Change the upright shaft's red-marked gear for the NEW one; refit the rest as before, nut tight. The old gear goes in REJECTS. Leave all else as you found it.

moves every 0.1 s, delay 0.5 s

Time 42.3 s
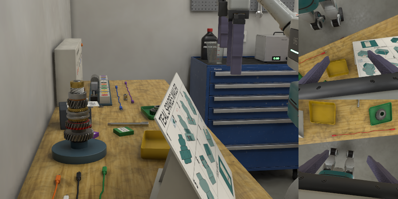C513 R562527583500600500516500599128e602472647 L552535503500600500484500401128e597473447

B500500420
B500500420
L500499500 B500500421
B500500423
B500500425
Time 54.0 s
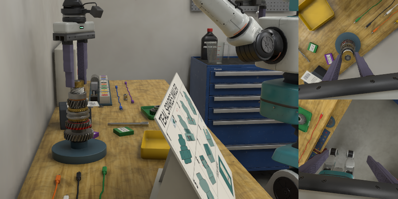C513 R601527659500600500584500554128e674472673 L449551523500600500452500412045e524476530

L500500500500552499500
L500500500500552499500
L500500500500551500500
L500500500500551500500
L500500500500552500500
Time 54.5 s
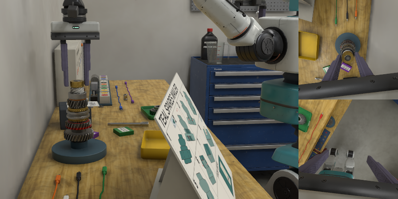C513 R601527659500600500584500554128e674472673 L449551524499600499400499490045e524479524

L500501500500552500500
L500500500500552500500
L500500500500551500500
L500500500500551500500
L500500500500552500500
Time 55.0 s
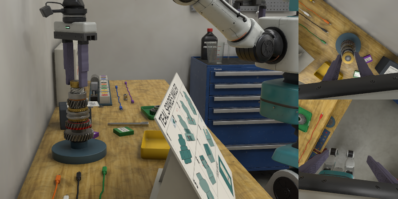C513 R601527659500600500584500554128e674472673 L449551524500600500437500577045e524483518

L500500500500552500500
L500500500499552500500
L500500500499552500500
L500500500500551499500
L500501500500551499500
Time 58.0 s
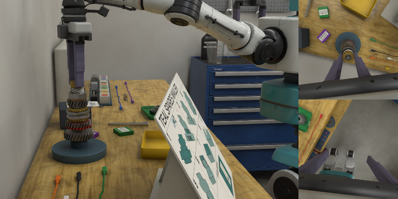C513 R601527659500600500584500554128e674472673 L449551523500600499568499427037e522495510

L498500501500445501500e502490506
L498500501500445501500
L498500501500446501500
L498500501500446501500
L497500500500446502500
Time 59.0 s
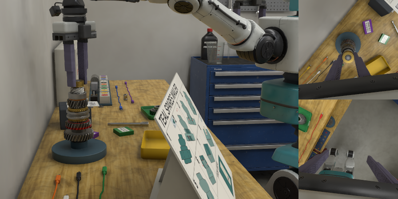C513 R601527659500600500584500554128e674472673 L450551523501600500532500595037e523487515

L497500499499445501500
L498500499499446501500
L498500498499446501500
L498500498499445500500
L498500498499445500500
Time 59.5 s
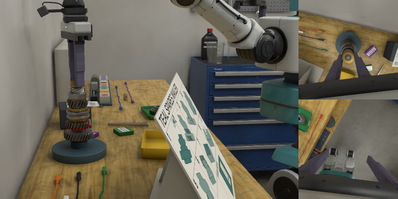C513 R601527659500600500584500554128e674472673 L450551524501600500435500576037e524482519

L499500498499446500500
L499500498499446500500
L499500498499445500500
L500500498499445500500
L500500499499449500510
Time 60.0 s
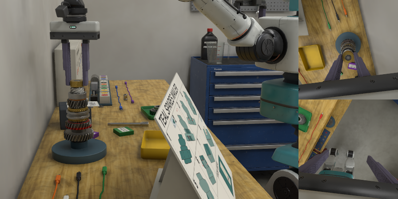C513 R601527659500600500584500554128e674472673 L449550524500600500401500483037e524479525

L500500499499466500508
L500500499500484500500
hold
L500500499499499500500
L500500500
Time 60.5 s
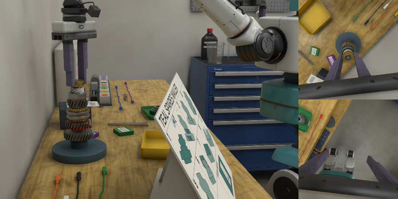C513 R601527659500600500584500554128e674472673 L449550524500600500463500407037e523476532

hold
hold
hold
L500500500500523500500
L500500500500546500500
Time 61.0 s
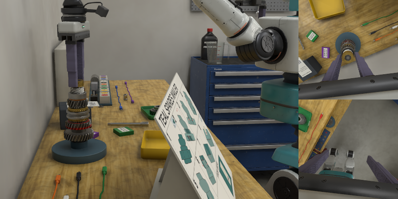C513 R601527659500600500584500554128e674472673 L449550523500600500486499401045e523475533

L500501500500554499500
L500500500500555499500
L500500500500555500500
L500500500500554500500
L500500500500554500500
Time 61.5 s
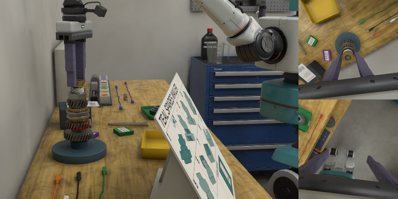C513 R601527659500600500584500554128e674472673 L449550524499600499454499411045e524476530

L500500500500555500500
L500500500500555500500
L500500500500554500500
L500500500499554500500
L500500500499554500500
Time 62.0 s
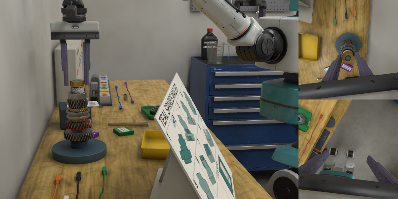C513 R601527659500600500584500554128e674472673 L449550524500600500400500495045e524479523

L500500500500555500500
L500500500500555500500
L500501500500554499500
L500500500500554499500
L500500500500555500500
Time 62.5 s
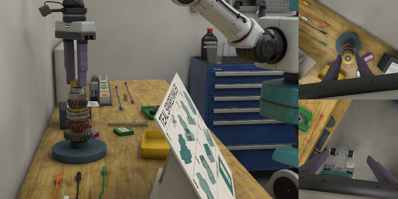C513 R601527659500600500584500554128e674472673 L449550524500600499445501583045e524483518

L500500500500555500500
L500500500500554500500
L500500500500554500500
L500500500500555500500
L500500500499555499500
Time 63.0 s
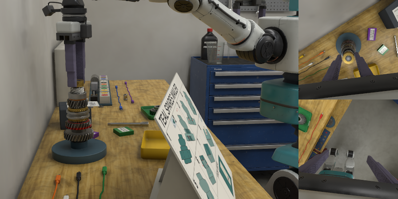C513 R601527659500600500584500554128e674472673 L449550523500600500544501590045e523488514

L500500500499554500500
L500501500500554500500
L500500500500555499500
L500500500499555499500
L500500500499554500500
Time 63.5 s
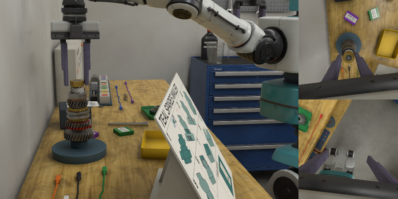C513 R601527659500600500584500554128e674472673 L449550524500600500600500508045e523492511

L500500500500551500500
L500500500500532500500
hold
hold
L501500500500500500460
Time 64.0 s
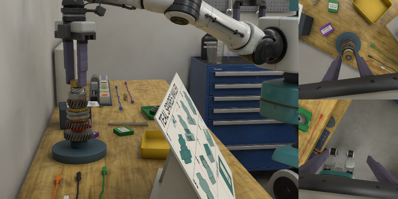C513 R601527659500600500584500554128e674472673 L449550524500600499558500418045e522495510

L500500500500500500460
L500500500500500500460
hold
L500500500500500499490
L500500500500500499490
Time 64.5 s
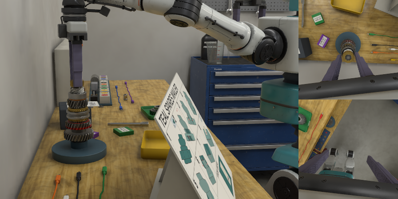C513 R601527659500600500584500554128e674472673 L449550524499600499533500405045e522496509

L500500500500496500490
L500500500500477500500
L500500500500457500500
L500500500500447501500
L500500501500446501500
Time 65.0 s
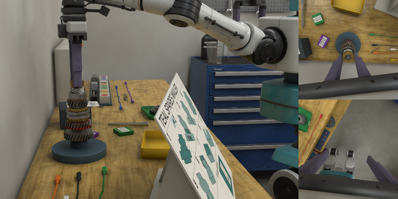C513 R601527659500600500584500554128e674472673 L449550523500600499533499405037e521496510

L500500501500446501500
L499500501501446501500
L499500501501445501500
L499500501501445501500e502490505
L498500501500446501500
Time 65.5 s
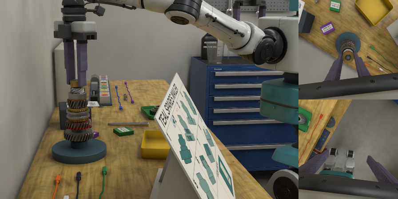C513 R601527659500600500584500554128e674472673 L449550523500600499588500453037e522494510

L498500501500446501500
L498500501500445501500
L497500501500445501500
L497500501500446502500
L497500500500446502500
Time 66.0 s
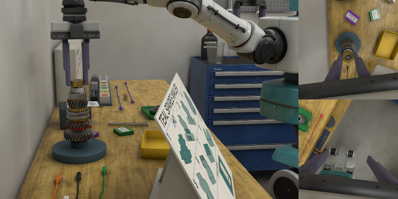C513 R601527659500600500584500554128e674472673 L450550523501600499586500552037e523490513

L497500500499446501500
L497500500499445501500
L497500499499445501500
L497500499499446501500
L497500499499446501500
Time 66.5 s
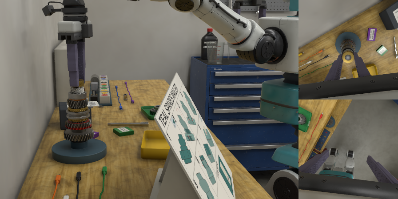C513 R601527659500600500584500554128e674472673 L450550524501600500500500600037e524486516

L497500498499445501500
L498500498499445501500
L498500498499446501500
L498500498499446500500
L499500498499445500500
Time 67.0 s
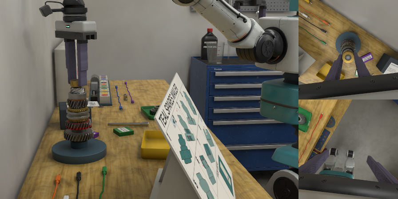C513 R601527659500600500584500554128e674472673 L449550524500600501414500551037e524482520

L499500498499445500500
L499500498499446500500
L500500498499446500500
L500500498499449500510
L500500499499465500508
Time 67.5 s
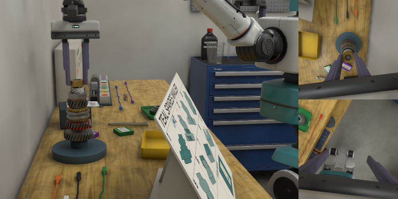C513 R601527659500600500584500554128e674472673 L449550524500600501412500452037e524478526

L500500499499484500500
L500500499500495500500
hold
hold
hold
